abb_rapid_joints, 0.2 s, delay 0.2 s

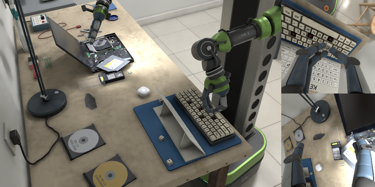R joints 39 -5 98 64 -83 68, 509 -365 222, 56 7 -83, -39 -86 -33, 126, tips 0 -75 146, 12 74 147, -12 74 147. L joints -18 -17 98 -36 -96 -63, 329 206 91, 5 -2 -100, -12 99 -2, 5, tips 0 12 145, 12 -14 147, -12 -7 146. Torso joints 773. Base. Camera 943 698 824, -41 -65 -64, -81 58 -7
T_ROB_R: MoveAbsJ [38.5,-4.6,98.4,64.4,-82.6,67.7], vmax, fine, tool0;
T_ROB_R: g_MoveTo 126.1;
T_ROB_R: Set_thumb [0.0,-74.8,145.6];
T_ROB_R: Set_index [11.5,73.6,146.7];
T_ROB_R: Set_middle [-11.5,73.6,146.7];
T_ROB_L: MoveAbsJ [-18.3,-17.1,98.3,-35.9,-96.2,-63.0], vmax, fine, tool0;
T_ROB_L: g_MoveTo 5.0;
T_ROB_L: Set_thumb [0.0,12.0,145.4];
T_ROB_L: Set_index [11.5,-13.5,147.1];
T_ROB_L: Set_middle [-11.5,-6.6,146.4];
Set_torso [773.5];
Set_base [0.0,0.0,0.0];

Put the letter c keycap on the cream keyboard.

T_ROB_L: MoveAbsJ [-17.6,-15.2,93.5,-35.7,-96.9,-62.4], vmax, fine, tool0;
T_ROB_L: g_MoveTo 1.0;
T_ROB_L: Set_thumb [0.0,9.7,144.7];
T_ROB_L: Set_index [11.5,-10.4,145.9];
T_ROB_L: Set_middle [-11.5,-6.7,146.3];
Set_base [0.2,-0.1,0.0];
